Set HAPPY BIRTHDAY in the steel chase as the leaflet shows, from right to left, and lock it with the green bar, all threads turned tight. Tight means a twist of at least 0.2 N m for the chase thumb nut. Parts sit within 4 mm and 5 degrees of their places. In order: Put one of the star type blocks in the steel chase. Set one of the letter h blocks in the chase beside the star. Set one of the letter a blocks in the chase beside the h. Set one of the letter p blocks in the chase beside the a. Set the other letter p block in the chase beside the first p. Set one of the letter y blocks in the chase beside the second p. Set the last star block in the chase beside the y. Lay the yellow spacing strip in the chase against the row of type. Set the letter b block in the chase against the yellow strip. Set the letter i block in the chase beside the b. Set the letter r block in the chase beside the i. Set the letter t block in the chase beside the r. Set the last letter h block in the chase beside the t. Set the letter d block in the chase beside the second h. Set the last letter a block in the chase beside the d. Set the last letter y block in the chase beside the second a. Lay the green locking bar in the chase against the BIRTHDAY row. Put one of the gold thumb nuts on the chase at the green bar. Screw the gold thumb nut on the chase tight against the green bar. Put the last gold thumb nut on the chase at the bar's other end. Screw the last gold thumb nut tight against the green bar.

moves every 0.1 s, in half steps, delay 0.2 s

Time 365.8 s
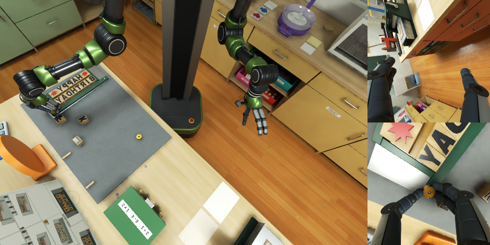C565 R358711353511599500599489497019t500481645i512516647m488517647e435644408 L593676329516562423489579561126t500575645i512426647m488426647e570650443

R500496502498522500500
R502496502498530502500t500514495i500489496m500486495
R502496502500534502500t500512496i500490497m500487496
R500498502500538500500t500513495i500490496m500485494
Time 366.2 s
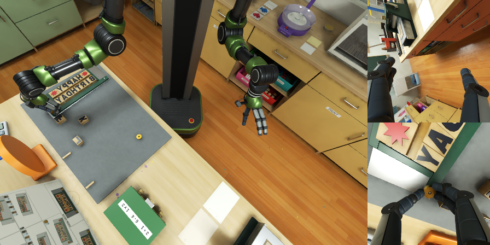C565 R358711354511599498599488489015t500483644i512515646m488517647e435644407 L593676329516562423489579561126t500575645i512426647m488426647e570650443

R500498500500538500500t500516494i500489496m500483494
R500498500500538500500t500518492i500488495m500481492
R500498500500536500500t500518492i500487495m500480492
R500498502500526500500t500518492i500488495
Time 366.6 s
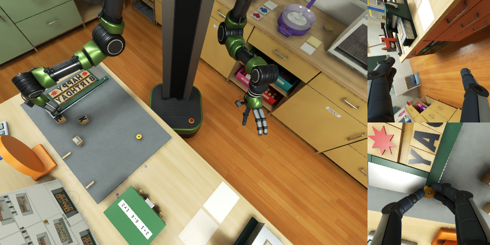C565 R358711354510599496594489468015t500484644i512513645m488517647e434644406 L593676329516562423489579561126t500575645i512426647m488426647e570650443

hold
R500496500
hold
R500498500500502500500
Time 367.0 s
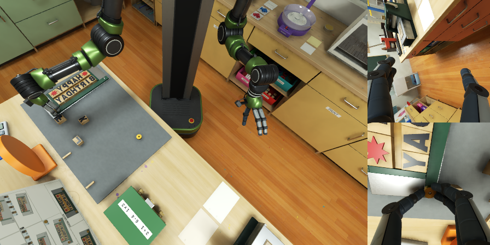C565 R358711354510599495589489455014t500484644i512513645m488517647e433643405 L593676329516562423489579561126t500575645i512426647m488426647e570650443

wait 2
Rt500513495i500491497m500485494
Rt500505498i500497499m500495498
R500496500500500500500t500499500i500501500m500501500
R500496500500496500500t500498500i500502500m500502500
R500496498500488500500t500497500i500503500m500502500
R500496500500480500500i500502500m500502500
R500496500500482500500t500498500
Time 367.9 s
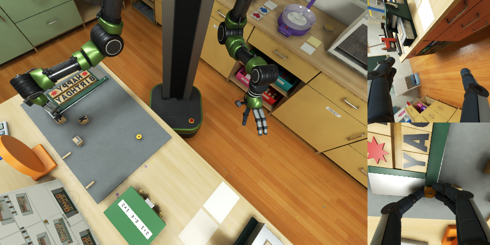C565 R358711354510599495589489455018t500482644i512515646m488519647e433643405 L593676329516562423489579561126t500575645i512426647m488426647e570650443

Rt500501500
R502498502t500501500i500500499
hold
hold
